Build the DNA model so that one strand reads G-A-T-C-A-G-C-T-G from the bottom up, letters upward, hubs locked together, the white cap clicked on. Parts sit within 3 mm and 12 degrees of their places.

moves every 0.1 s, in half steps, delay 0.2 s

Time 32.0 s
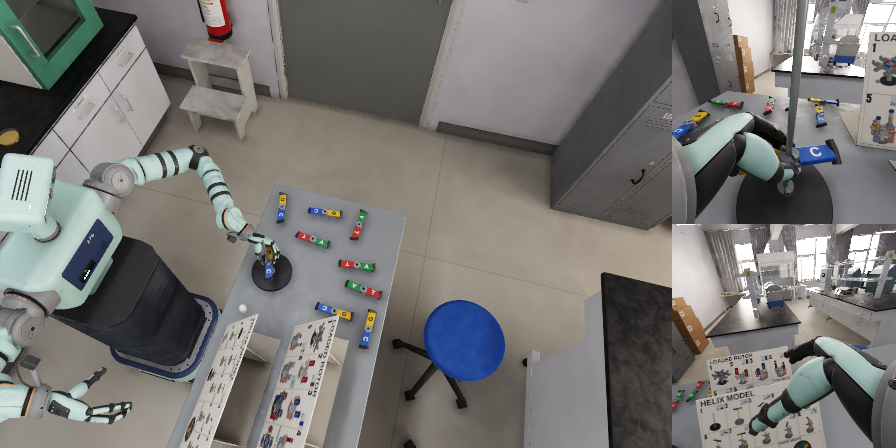C561 R387735281554564554571500429081t513490603i518589604m503590605e285746253 L446836399519568429403501475018t513477605i520447605m506444605e376803488

L500520500500506500500
L498508501500512500500
L498502501500506500500
L498500501500496500500t502491497m499506497
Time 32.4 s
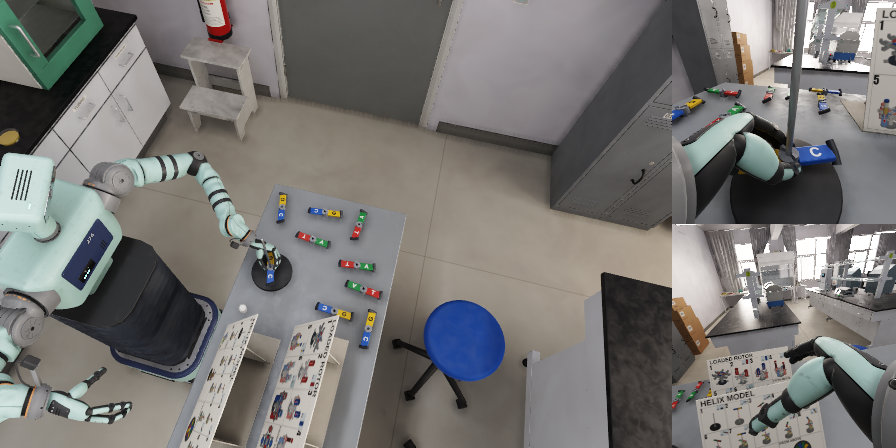C561 R386735281554564554571500429081t513490603i518589604m503590605e285746253 L446846399518567428403501477018t513476604i520447605m506444606e374808486

L498500501500494500500
hold
L498500501
hold
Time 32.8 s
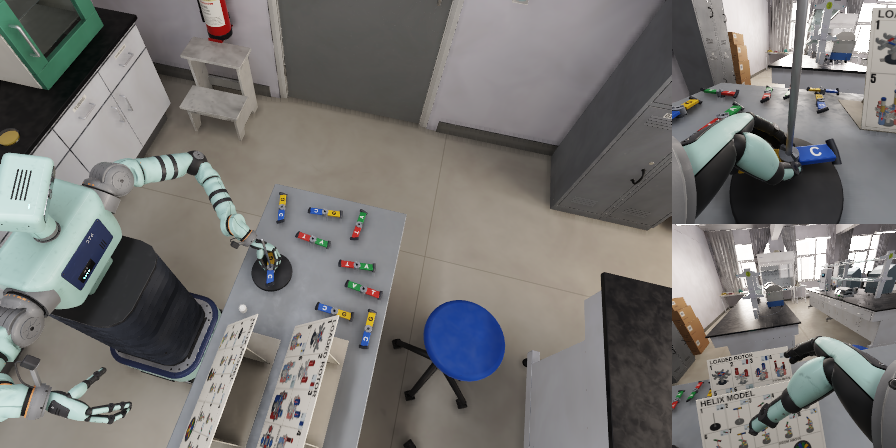C561 R386735281554564554571500429081t513490603i518589604m503590605e285746254 L446846399517567428402501478018t513476604i520447605m506444605e374808486

Lt501493499i499504499m500505499
Lt500498500i500501500m500502500
L498498501t500501500i500499500m500499500
Lt500501500i500499500m500499500
Lt500502500i500498500m500498500
Lt500503500i500498500m500498500
Lt500506500i500493500m500494500
Lt500508500i500491500m500493500
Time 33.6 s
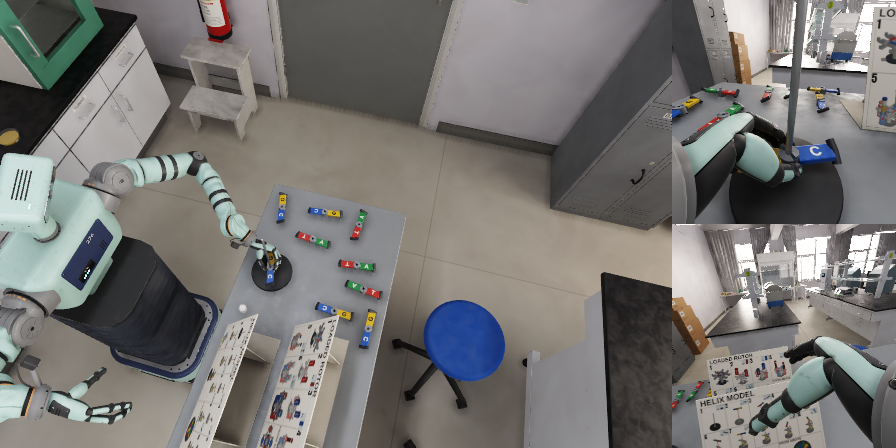C561 R386735281554564554571500429081t513490603i518589604m503590605e285746254 L446847399517567428403501477022t513478604i520445606m506442605e374808486

L497492505t500506500m499495500
L495484514
L494476524
L490468534
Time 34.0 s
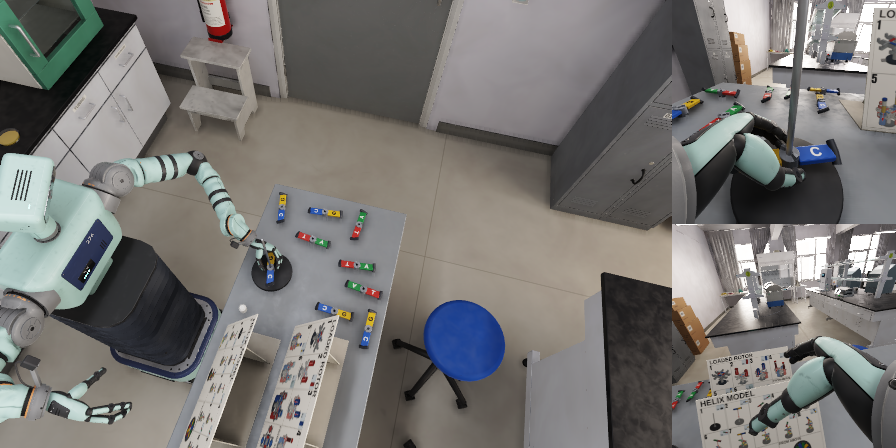C561 R386735281554564554571500429081t513490603i518589604m503590605e285746254 L446846399517567428403501477036t513485604i521436606m506436605e374808486

L489462538500498500500
L490460542500494500500
L495464543498488501500e487470528
L508478539498482501500e491486515
